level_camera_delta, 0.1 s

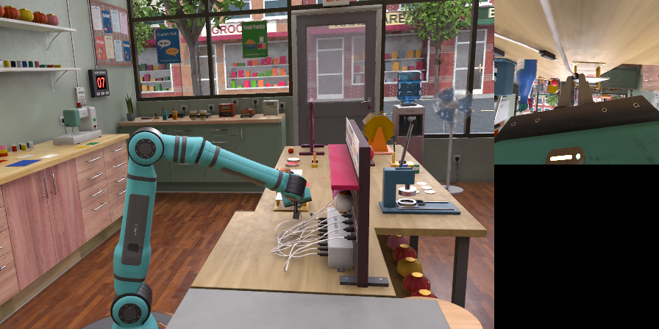R 191 554 1692, 17 56 81, -97 23 4, 10. Camera 611, -1 22 98, 100 4 0

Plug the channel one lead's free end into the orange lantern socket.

R502481490499521485490
